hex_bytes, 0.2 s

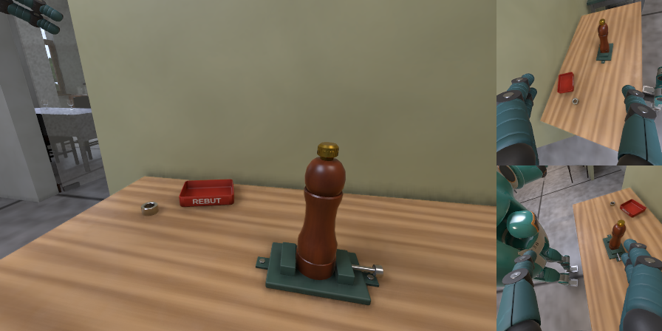R 256 -94 106, -80 58 15, 31 17 94, 126, tips 0 -75 146, 12 74 147, -12 74 147. L -310 -73 346, 77 58 25, 3 37 -93, 126, tips 0 75 145, 12 -74 147, -12 -74 147. Base. Head 19 19. Camera 293, 0 33 95, 100 0 0

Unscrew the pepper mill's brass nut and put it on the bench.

800800800800800800000800800800800800800800800800800800800800800800000800800800800800800800800800800800800800800
